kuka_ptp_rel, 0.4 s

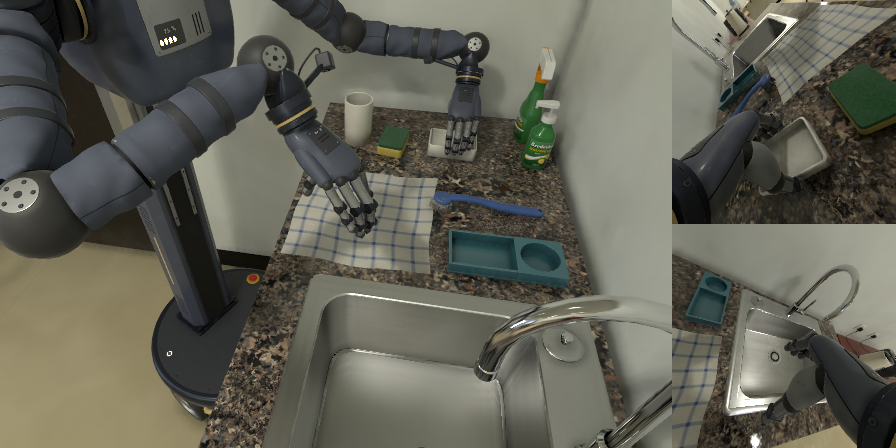R joints 68 30 -72 118 -141 97 -105, 508 -64 1138, 0 0 -100, 100 0 0, 96, tips 15 -12 123, 21 106 124, 4 106 125, -13 107 122, -28 104 102. L joints 15 45 6 65 78 -89 -87, 463 484 944, 0 0 -100, -40 91 0, 78, tips 16 0 124, 21 -93 126, 4 -94 125, -13 -93 121, -28 -93 108. Torso joints 866. Base. Camera 806 -469 1589, -43 57 -70, 80 60 0

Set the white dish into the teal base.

R: PTP_REL {A1 -0.01, A2 0.05, A3 0.01, A4 0.04, A5 0.00, A6 -0.02, A7 0.00}
L: PTP_REL {A1 -0.27, A2 0.12, A3 0.18, A4 0.55, A5 0.12, A6 -0.12, A7 0.35}
L: GRIP(61.5)
L: SET_thumb({thumb_x 0.2, thumb_y -8.8, thumb_z -1.0})
L: SET_index({index_x 0.0, index_y 3.9, index_z -0.9})
L: SET_middle({middle_x 0.0, middle_y 3.0, middle_z 0.0})
L: SET_ring({ring_x -0.1, ring_y 1.1, ring_z -0.1})
